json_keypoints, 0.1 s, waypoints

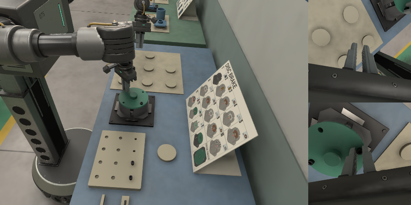R 422 -25 99, 0 0 -100, -71 70 0, 13. L 451 228 186, 2 -44 -90, -69 -66 31, 12. Base. Camera 583 -790 769, -2 72 -70, 99 9 6
{"right": {"points": [421.9, -25.4, 218.5, 433.6, -36.9, 98.5, 410.2, -13.7, 98.5]}, "left": {"points": [448.5, 280.4, 294.1, 439.7, 217.3, 191.2, 461.9, 238.5, 181.3]}, "base": [0.0, 0.0, 0.000]}

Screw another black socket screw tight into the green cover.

{"right": {"points": [421.7, -25.1, 217.9, 433.7, -38.4, 97.9, 409.8, -11.8, 97.9]}, "left": {"points": [448.3, 279.7, 294.4, 439.6, 216.6, 191.4, 461.9, 237.7, 181.6]}, "base": [-0.1, 0.0, 0.001]}
